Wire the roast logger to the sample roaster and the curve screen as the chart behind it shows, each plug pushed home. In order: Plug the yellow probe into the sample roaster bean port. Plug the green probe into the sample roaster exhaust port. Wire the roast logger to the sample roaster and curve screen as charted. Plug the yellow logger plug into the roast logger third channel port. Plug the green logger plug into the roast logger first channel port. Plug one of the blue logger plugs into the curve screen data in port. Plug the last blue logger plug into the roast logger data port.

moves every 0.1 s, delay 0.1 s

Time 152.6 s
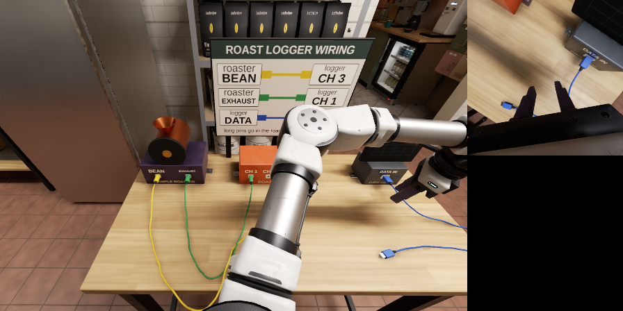C542 R616617335480596517561499579038e537559327

R483502465500467500500
R484503465499467500500
R484505465499467500500
R485507465499467500500
R485508467500468500500
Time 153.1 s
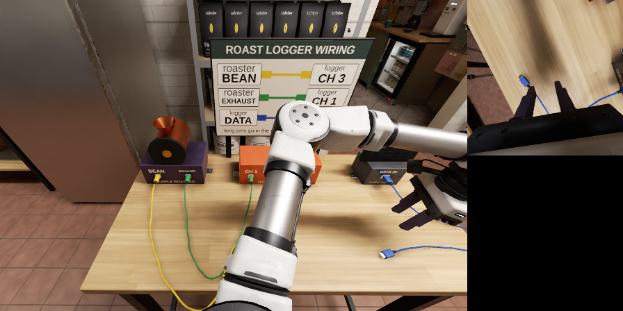C542 R607620316475597502502499600038e533558328

R487510470500471500500
R490512478500478500500
R495513487499486500500
R498509494499493500500
hold
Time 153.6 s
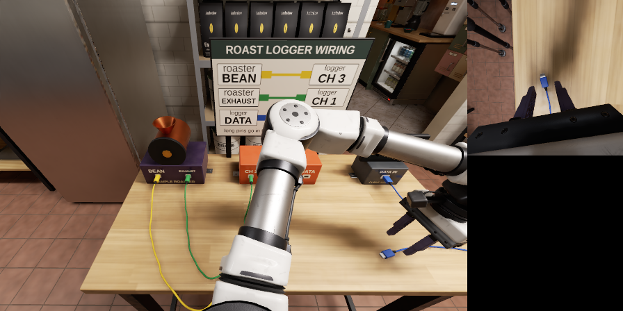C542 R604625307475597495474499597038e530558329

R500501500
hold
hold
R499512499
R498524498500501500500
R498528498
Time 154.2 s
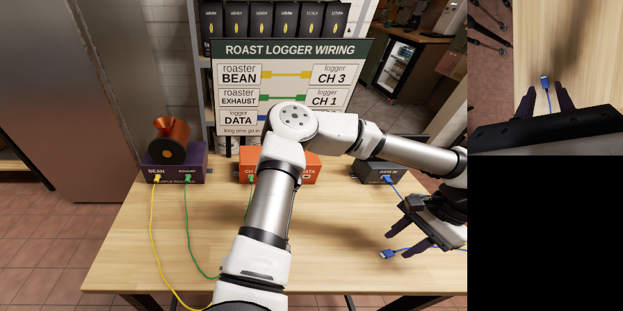C542 R603630307475597494475499597038e530561330

R500523499
R500516500
R500510500
hold
hold
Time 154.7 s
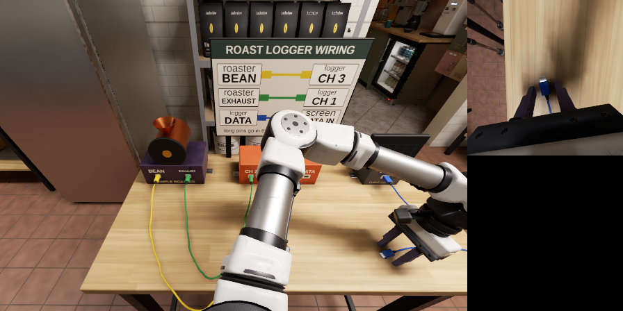C542 R603637307475597495475499597038e531564330

hold
R500503500500500500462
hold
hold
hold
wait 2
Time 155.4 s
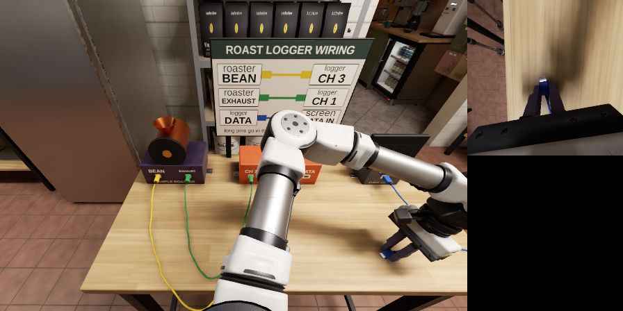C542 R603637307476597495475499597016e531564330

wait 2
R498493499500501500500
R496484499500503500500
R491479505500511500500
R485481513500519500500
R479485521500527500500
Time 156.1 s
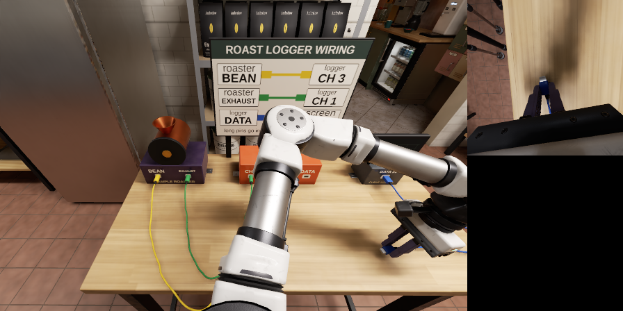C542 R600630309475597498489499599016e527561331

R475487526500531501500
R473490528500532501500
R472493528500532501500
R472496529500533500500
R473497529500533500500
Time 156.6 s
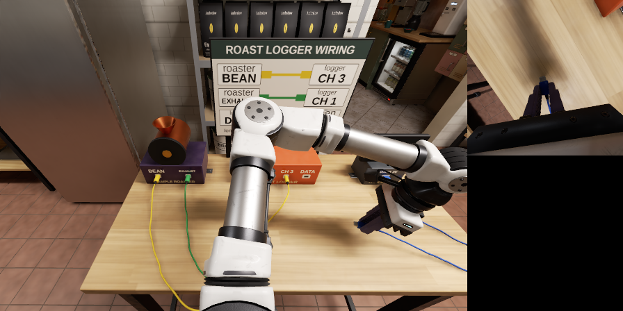C542 R586625322477597512544499590016e511558332

R474498530500533500500
R475500530500533500500
R475501531500533500500
R476502531500532501500
R478502531501532501500
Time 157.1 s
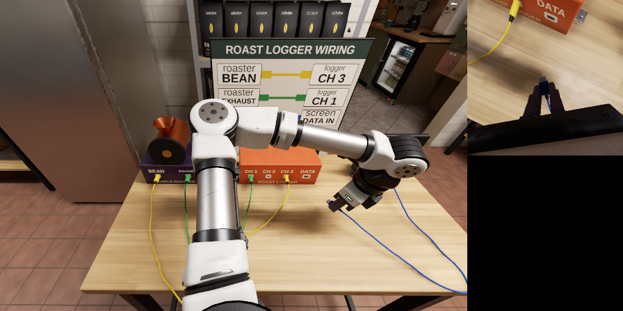C542 R573625338487597523586499552016e491560332

R480503532501533500500
R482504532500532500500
R486505530500528500500
R491503526500520500500
R496502521500511500500
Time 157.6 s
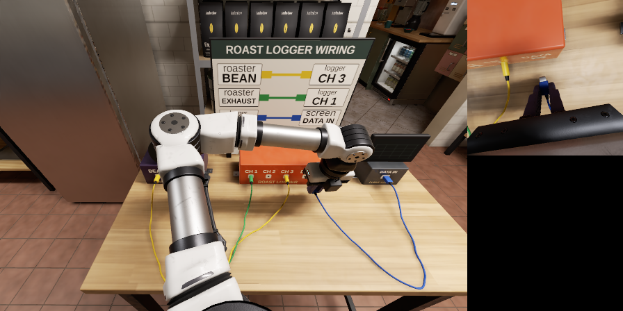C542 R565627353499596527600500505016e475564329

R499501513500505500500
R500501505
hold
hold
R499499502
R499499504
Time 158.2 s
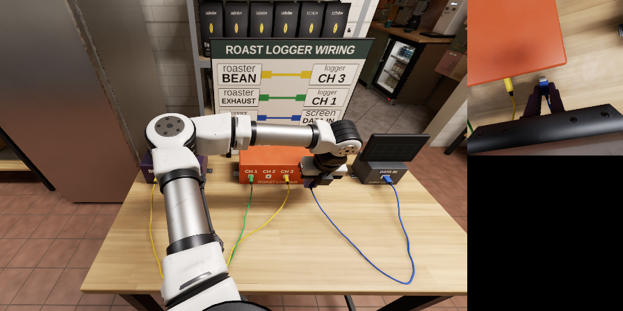C542 R565627357500596527600500500016e475565329

R499500505
R500500505
R500500505
R500500506
R500500507
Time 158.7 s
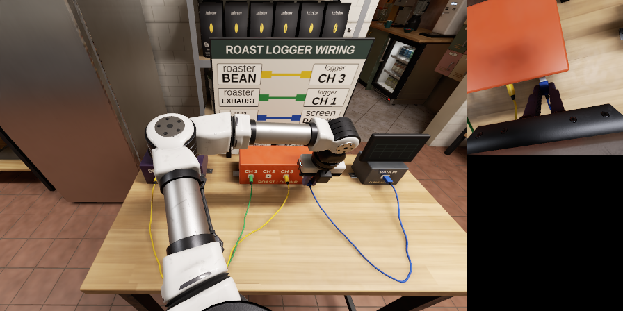C542 R564627359500596527600500500016e475565329

R500500509
R500499510
R500499512
hold
hold
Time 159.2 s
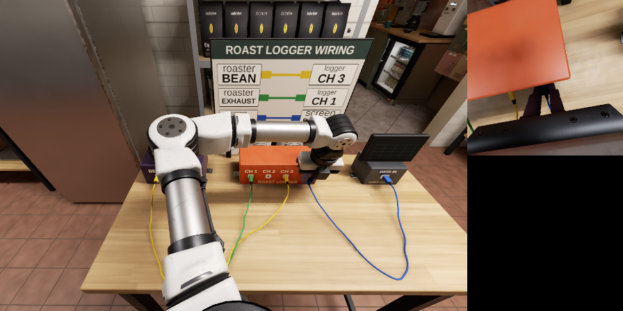C542 R564627362500597525600500500016e476566329

hold
R500499502
R500499499
R500499498
hold
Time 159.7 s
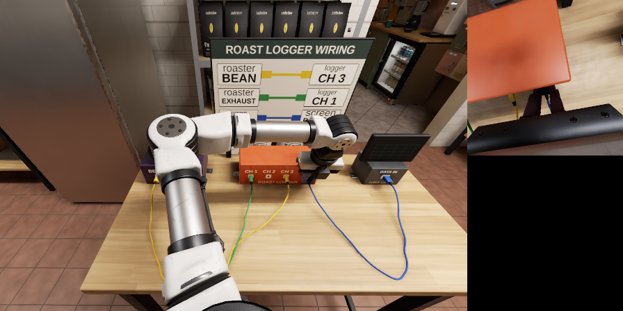C542 R564627362500596527600500500016e475566329

hold
R499499499500500501522
hold
hold
hold
hold
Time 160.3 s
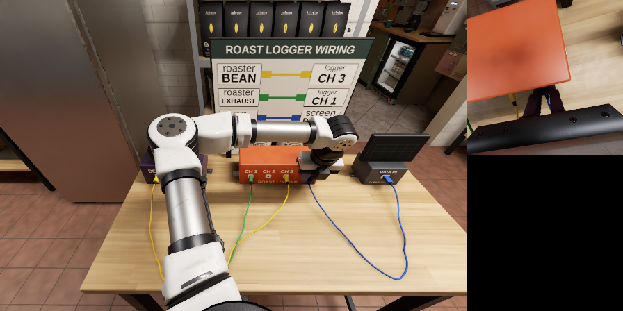C542 R564627362500596527600501500027e475565329

hold
hold
hold
R500490500
R500480499
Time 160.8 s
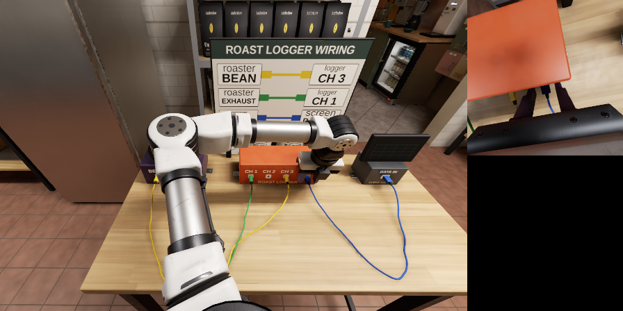C542 R564626361499596527600501500038e475565329

R499474493
R499476485
R500475473
R500475463
R500475458
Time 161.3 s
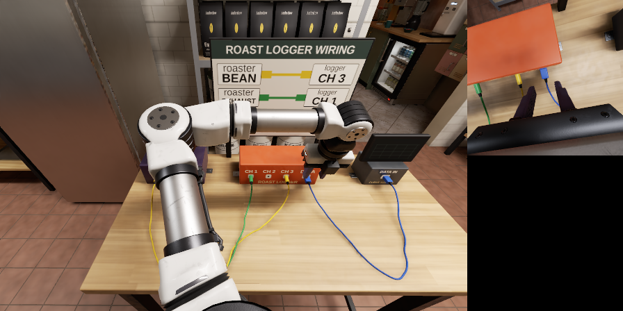C542 R564613351500596527600500500038e474557326

R500476459
R500481467
R500486477
R500493488
hold
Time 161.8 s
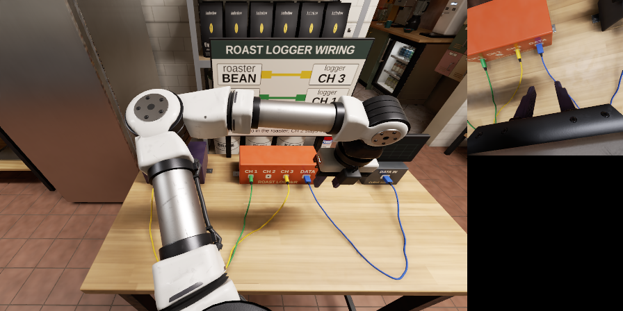C542 R564604337500596527600500500038e474551323

hold
hold
hold
hold
hold
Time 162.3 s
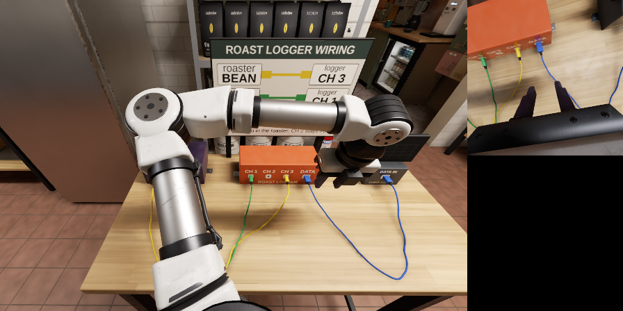C542 R564604337500596527600500500038e474551323

hold
hold
hold
hold
hold
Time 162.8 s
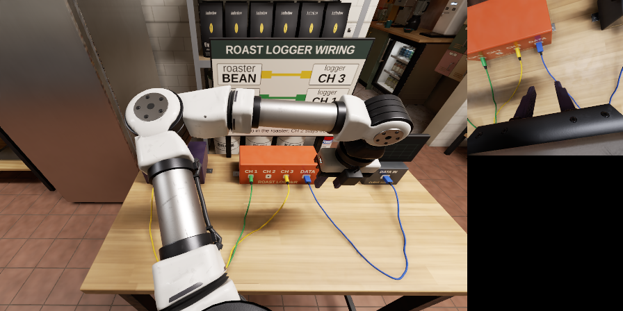C542 R564604337500596527600500500038e474551323

done
